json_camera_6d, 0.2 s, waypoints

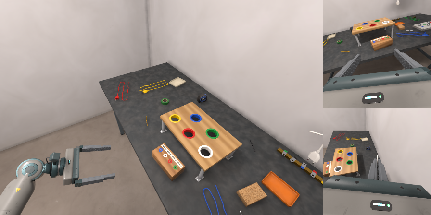R 578 -14 401, -15 -19 97, 98 -13 13, 4. L -227 235 633, 85 7 52, 36 64 -68, 128. Base. Head -3 43. Camera 759, 0 -73 -68
{"right": {"position": [0.578, -0.014, 0.401], "rotation": [-0.100, -0.973, -0.208, 0.983, -0.130, 0.131], "gripper": 0.004}, "left": {"position": [-0.227, 0.235, 0.633], "rotation": [0.381, -0.767, -0.517, 0.360, 0.638, -0.681], "gripper": 0.128}, "base": [0.000, 0.000, 0.000], "head": [-0.052, 0.750]}

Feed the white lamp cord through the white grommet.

{"right": {"position": [0.570, -0.020, 0.407], "rotation": [-0.131, -0.967, -0.216, 0.969, -0.171, 0.176], "gripper": 0.000}, "left": {"position": [-0.227, 0.235, 0.633], "rotation": [0.380, -0.767, -0.517, 0.360, 0.638, -0.681], "gripper": 0.128}, "base": [0.000, 0.000, 0.000], "head": [-0.052, 0.750]}
